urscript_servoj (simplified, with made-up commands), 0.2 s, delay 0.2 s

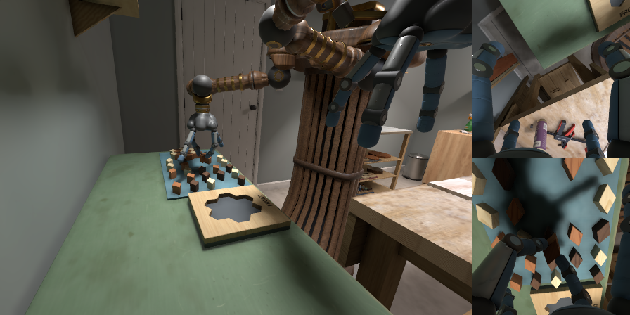R joints 49 80 -92 118 81 -93 -43, 588 -175 105, -1 0 -100, -38 92 0, 26, tips 0 -22 179, 138 0 164, 0 24 179, -136 0 166. L joints -19 102 81 96 -103 -98 12, 633 528 335, 0 0 -100, 0 -100 0, 195, tips 0 110 179, 110 0 179, 0 -110 179, -110 0 179. Torso joints 297. Base. Camera 1018 635 377, -58 -76 -30, -80 59 4
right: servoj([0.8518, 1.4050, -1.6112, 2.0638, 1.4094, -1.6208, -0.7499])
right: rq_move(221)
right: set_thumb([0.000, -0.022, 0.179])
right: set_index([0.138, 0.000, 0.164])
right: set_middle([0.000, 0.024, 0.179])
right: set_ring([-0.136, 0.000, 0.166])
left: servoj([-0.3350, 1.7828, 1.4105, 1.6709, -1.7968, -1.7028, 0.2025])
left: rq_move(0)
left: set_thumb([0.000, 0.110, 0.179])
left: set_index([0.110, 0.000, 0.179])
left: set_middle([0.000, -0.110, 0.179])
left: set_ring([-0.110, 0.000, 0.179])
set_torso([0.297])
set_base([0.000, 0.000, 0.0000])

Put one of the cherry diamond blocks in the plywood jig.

right: servoj([0.6306, 1.3955, -1.5840, 1.9260, 1.3975, -1.6212, -0.5090])
right: rq_move(240)
right: set_thumb([0.000, -0.020, 0.178])
right: set_middle([0.000, 0.021, 0.177])
right: set_ring([-0.141, 0.000, 0.161])
left: servoj([-0.3349, 1.7814, 1.4123, 1.6723, -1.7956, -1.7019, 0.2015])
set_torso([0.299])
set_base([0.000, 0.000, 0.0001])
